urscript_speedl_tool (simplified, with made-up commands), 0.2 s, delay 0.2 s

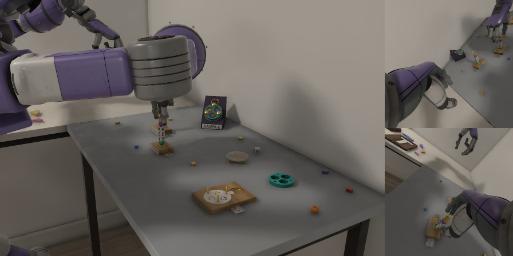R -83 315 967, 1 100 0, -30 1 95, 41, tips 15 19 125, 24 74 125, 6 75 125, -10 40 66. L -280 213 1260, 0 100 0, -100 0 -9, 36, tips 15 -21 125, 24 -72 125, 6 -72 125, -10 -40 66. Base. Camera 1214, 0 34 94, 100 0 0

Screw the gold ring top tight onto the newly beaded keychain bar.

right: speedl(in_tool([-0.004, 0.004, -0.009, -0.01, -0.01, -2.09]), a=5)
right: rq_move(149)
right: set_thumb([0.000, 0.000, 0.000])
right: set_index([0.000, 0.000, 0.000])
right: set_middle([0.000, 0.000, 0.000])
right: set_ring([0.000, 0.000, 0.000])
left: speedl(in_tool([0.000, 0.000, 0.000, 0.00, 0.00, 0.00]), a=5)
left: rq_move(158)
left: set_thumb([0.000, 0.000, 0.000])
left: set_index([0.000, 0.000, 0.000])
left: set_middle([0.000, 0.000, 0.000])
left: set_ring([0.000, 0.000, 0.000])
set_base([0.000, 0.000, 0.00])
